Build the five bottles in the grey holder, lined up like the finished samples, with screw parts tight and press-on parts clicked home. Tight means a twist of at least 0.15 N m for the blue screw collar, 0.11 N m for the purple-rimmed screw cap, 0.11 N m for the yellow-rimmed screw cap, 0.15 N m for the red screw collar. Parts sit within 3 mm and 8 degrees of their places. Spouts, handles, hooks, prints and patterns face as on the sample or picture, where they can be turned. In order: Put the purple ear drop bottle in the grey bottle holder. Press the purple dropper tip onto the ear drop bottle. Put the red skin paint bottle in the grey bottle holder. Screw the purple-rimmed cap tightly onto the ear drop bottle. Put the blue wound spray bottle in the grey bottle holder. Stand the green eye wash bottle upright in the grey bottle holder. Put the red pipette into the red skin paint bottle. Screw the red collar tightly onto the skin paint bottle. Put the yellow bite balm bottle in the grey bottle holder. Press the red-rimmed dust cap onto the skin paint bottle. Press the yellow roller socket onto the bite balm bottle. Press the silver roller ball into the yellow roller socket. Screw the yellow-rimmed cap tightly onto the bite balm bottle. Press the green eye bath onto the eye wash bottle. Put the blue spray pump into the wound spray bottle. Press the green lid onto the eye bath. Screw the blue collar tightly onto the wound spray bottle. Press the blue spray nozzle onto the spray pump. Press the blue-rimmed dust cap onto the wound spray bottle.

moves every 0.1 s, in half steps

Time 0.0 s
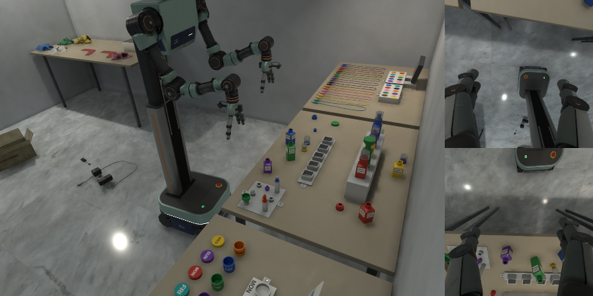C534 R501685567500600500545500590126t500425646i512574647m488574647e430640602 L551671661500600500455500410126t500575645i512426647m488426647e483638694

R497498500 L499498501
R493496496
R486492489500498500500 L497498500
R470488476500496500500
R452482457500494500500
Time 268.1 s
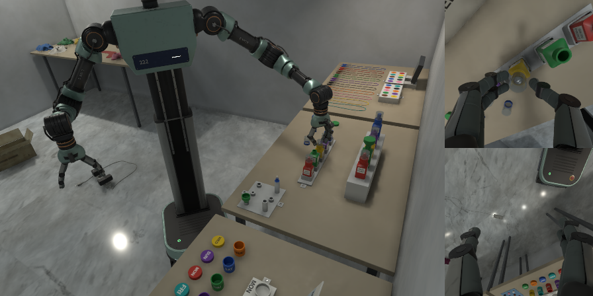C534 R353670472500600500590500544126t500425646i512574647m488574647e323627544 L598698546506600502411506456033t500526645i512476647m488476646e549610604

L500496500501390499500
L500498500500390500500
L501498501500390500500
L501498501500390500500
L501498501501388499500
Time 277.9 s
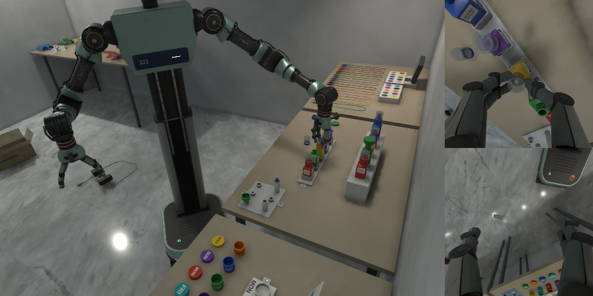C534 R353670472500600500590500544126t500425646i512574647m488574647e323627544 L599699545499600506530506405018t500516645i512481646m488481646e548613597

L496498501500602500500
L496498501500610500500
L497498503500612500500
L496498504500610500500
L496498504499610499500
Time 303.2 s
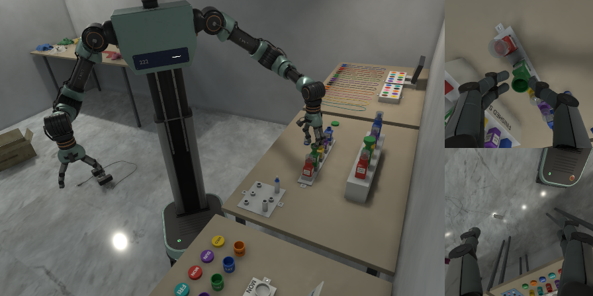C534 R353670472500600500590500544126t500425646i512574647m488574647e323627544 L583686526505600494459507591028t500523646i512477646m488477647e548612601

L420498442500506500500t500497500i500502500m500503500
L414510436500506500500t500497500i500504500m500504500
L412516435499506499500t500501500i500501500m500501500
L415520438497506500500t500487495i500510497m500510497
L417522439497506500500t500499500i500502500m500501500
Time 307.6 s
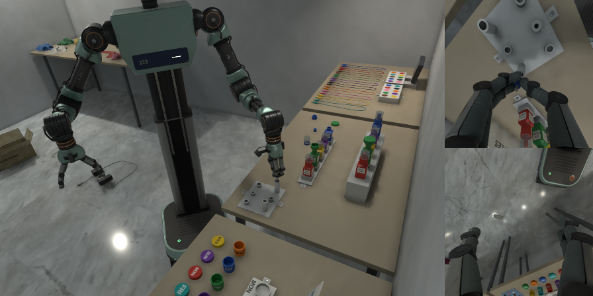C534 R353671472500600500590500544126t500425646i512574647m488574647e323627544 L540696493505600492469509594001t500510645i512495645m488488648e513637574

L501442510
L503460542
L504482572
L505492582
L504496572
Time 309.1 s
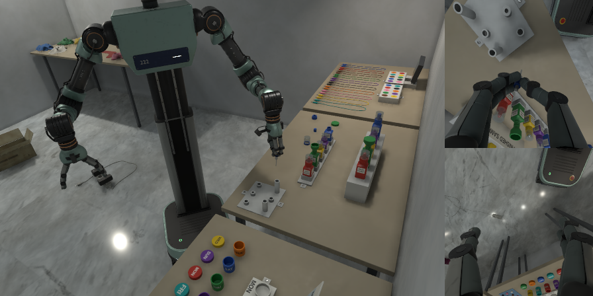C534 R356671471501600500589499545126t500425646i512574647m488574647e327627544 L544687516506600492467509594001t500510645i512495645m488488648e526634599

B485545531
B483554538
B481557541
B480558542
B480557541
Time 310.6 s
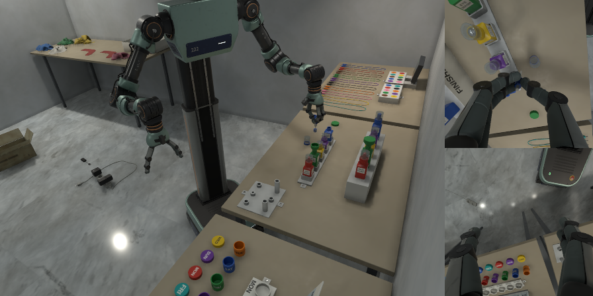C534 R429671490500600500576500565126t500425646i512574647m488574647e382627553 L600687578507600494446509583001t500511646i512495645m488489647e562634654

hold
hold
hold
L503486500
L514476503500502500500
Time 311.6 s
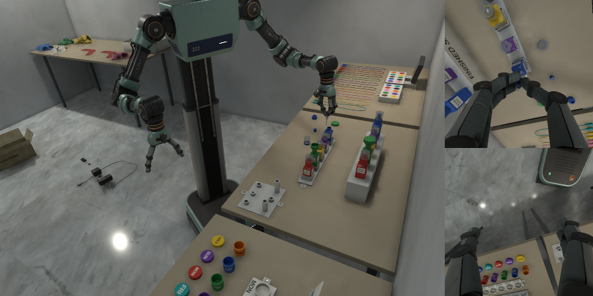C534 R430670491500600500576500565126t500425646i512574647m488574647e382627553 L615678578506600493449509585001t500511646i512495645m488489647e574627653

L517504503
L506506503
hold
L499500501499500499500
hold
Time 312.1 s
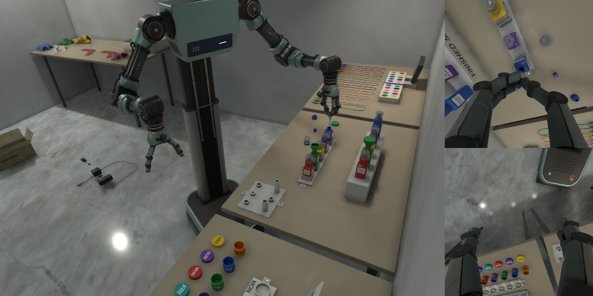C534 R429670491500600500576500565126t500425646i512574647m488574647e382627553 L617679578507600493449510586001t500511646i512495645m488489647e575626652

hold
hold
L499502504
L500508506499502501500
L500514506499502504500
L500520503
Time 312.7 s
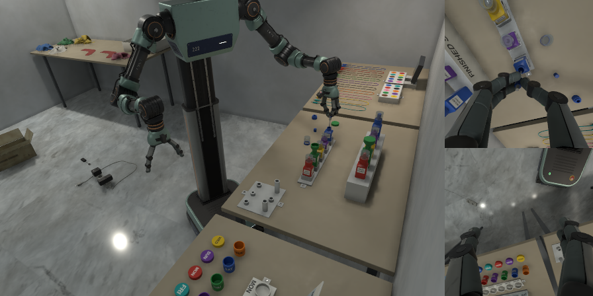C534 R429671491500600500576500565126t500425646i512574647m488574647e382627553 L617681579506600492450510586001t500511646i512495645m488489647e575626653

L500528500499500501500
L499534501
L499540501
L497542503
L499534501
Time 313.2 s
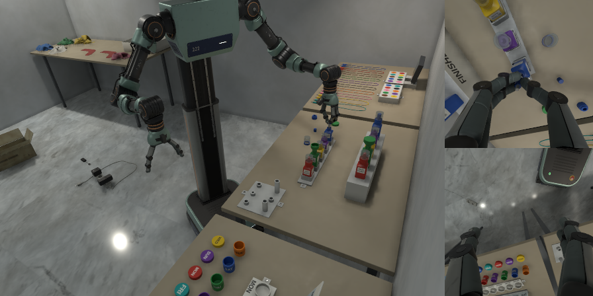C534 R429671491500600500576500565126t500425646i512574647m488574647e382627553 L617691579505600492450509586001t500511646i512495645m488489647e571629651

L499524501
L499516501
L499512501
L499506501
hold
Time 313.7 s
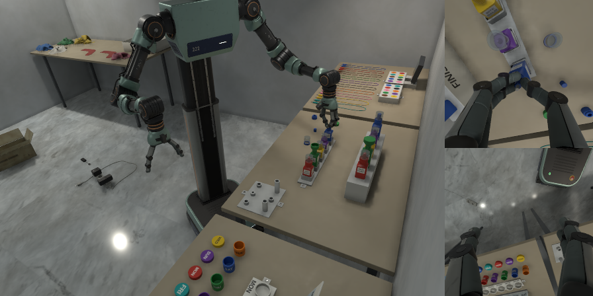C534 R429671491500600500576500565126t500425646i512574647m488574647e382627553 L617696579505600492450509586001t500511646i512495645m488489647e570631649

Lt500494498m500507497
hold
Lt500496498m500506498
Lt500499499m500502499
L500498500t500501500i500499500m500499500
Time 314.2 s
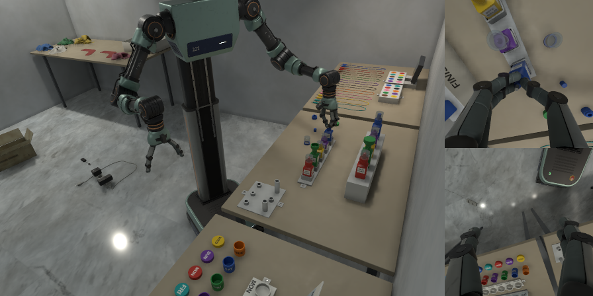C534 R429671491500600500576500565126t500425646i512574647m488574647e382627553 L617696579505600492450510586002t500511646i512495645m488488647e570631649

Lt500503500i500497500m500498500
Lt500504500i500496500m500497500
Lt500505500i500495500m500496499
Lt500506500i500492501m500496499
Lt500504500i500492502
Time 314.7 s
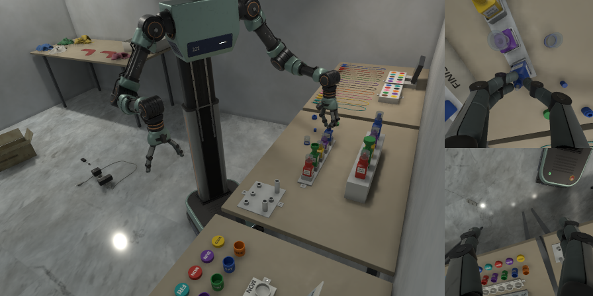C534 R429671491500600500576500565126t500425646i512574647m488574647e382627553 L617696579505600492450509586012t500516646i512490645m488484647e570631649

Lm500499500
Li500496501
hold
hold
L500486503
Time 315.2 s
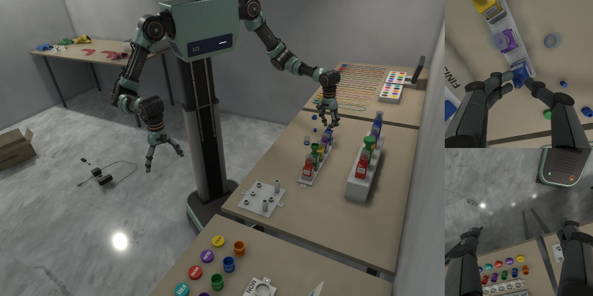C534 R429671491500600500576500565126t500425646i512574647m488574647e382627553 L617696578505600492450509586018t500519646i512483647m488483647e570631649

L501474504t500503500i500496500m500496500
L504456513t500512500i500488500m500488500
L511448528t500517500i500483500m500483500
L525472554501500501500
L541502578
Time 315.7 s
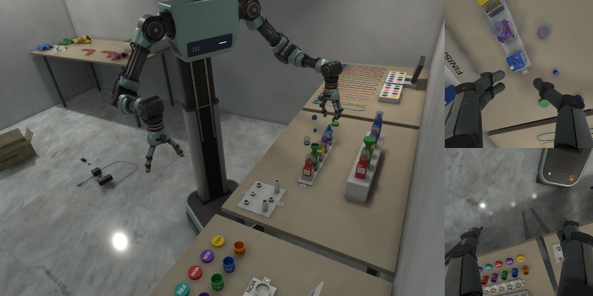C534 R429671491500600500576500565126t500425646i512574647m488574647e382627553 L620687585505600492450509586047t500533646i512469647m488468647e576625657

L546524586503502503500
L545532588
L544538586504502501500
L544540584504502501500
L542544582
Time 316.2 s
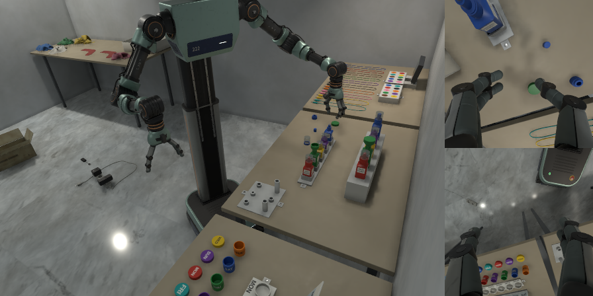C534 R429670491500600500576500565126t500425646i512574647m488574647e382627553 L634697610502600495451505587053t500536646i512466647m488465647e581615668

L541548584503502500500
L538550575503502500500
L534550565501502501500
L524548550501500501500
L514544534503500500500
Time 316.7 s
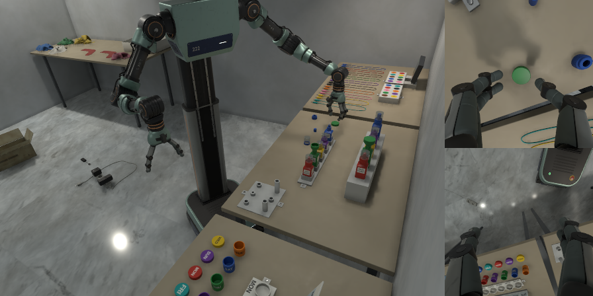C534 R430670491500600500576500565126t500425646i512574647m488574647e382627553 L643711627501600497452503588053t500536646i512466647m488465647e581616666

L507532518
L501520507
L500508503
hold
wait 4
L497498500
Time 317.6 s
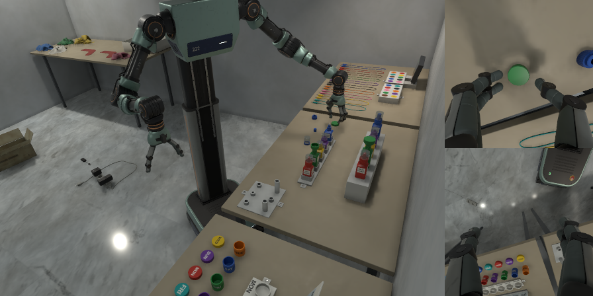C534 R429670491500600500576500565126t500425646i512574647m488574647e382627553 L643716628501600498452502588053t500536646i512466647m488465647e581619662

hold
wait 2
L497504500
L497510500
L497518500
L499524501t500495500i500504500m500504500
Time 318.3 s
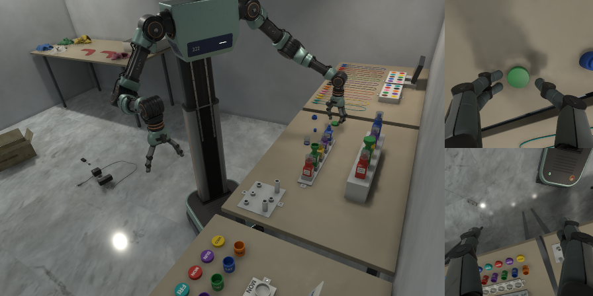C534 R429670491500600500576500565126t500425646i512574647m488574647e382627553 L643718628501600498452503588053t500536646i512466647m488465647e580620659

L499522501t500488500i500512500m500512500
L499512501t500491500i500508500m500508500
L497504500t500495499i500504499m500504499
Lt500491497i500507498m500506498
Lt500486495i500510497m500510497
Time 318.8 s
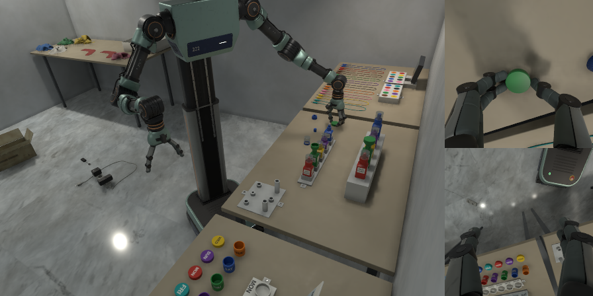C534 R429670491500600500576500565126t500425646i512574647m488574647e382627553 L643722628501600498452503588037t500527645i512473646m488473646e580621656

Lt500487496i500510498m500510498
Li500510498m500511498
hold
Lm500510498
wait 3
L500500503
hold
hold
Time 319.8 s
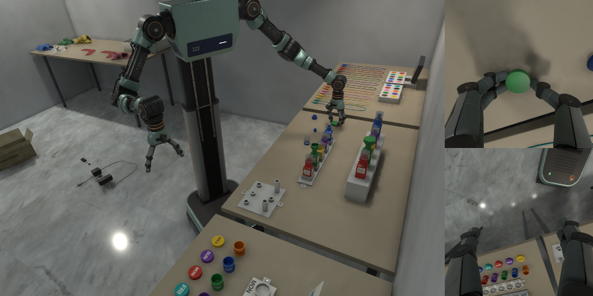C534 R429670491500600500576500565126t500425646i512574647m488574647e382627553 L643722628501600498452503588035t500526645i512474646m488474646e580621656

hold
L499486501
L494470500
L486446489
L470430476
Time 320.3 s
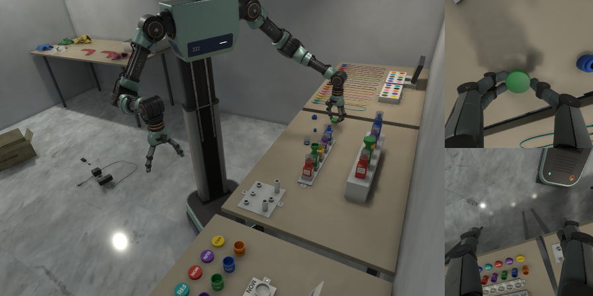C534 R430670491500600500576500565126t500425646i512574647m488574647e382627553 L641714626502600498452503588035t500526645i512474646m488474646e580619663

L449430460
L431438445499502501500
L422452436
L418462429
L418470426
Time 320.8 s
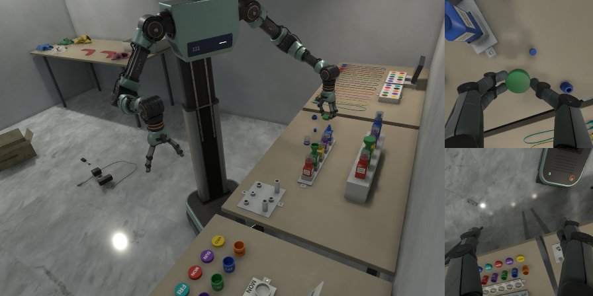C534 R429670491500600500576500565126t500425646i512574647m488574647e382627553 L624701612501600498453503588035t500526645i512474646m488474646e578615673

L421474426
L422474422
L427474418
L437474414500502500500
L442474411
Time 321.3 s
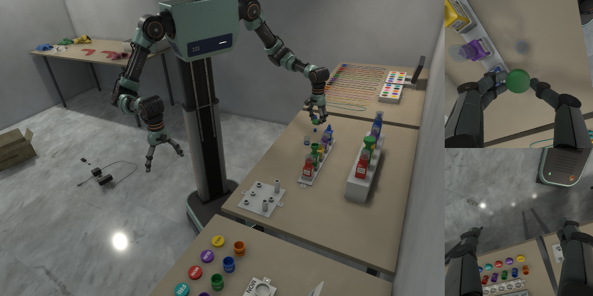C534 R429670491500600500576500565126t500425646i512574647m488574647e382627553 L604694588501600497453503588035t500526645i512474646m488474646e568629662

L449476407
L454476402
L462474399
L468474397
L473476397
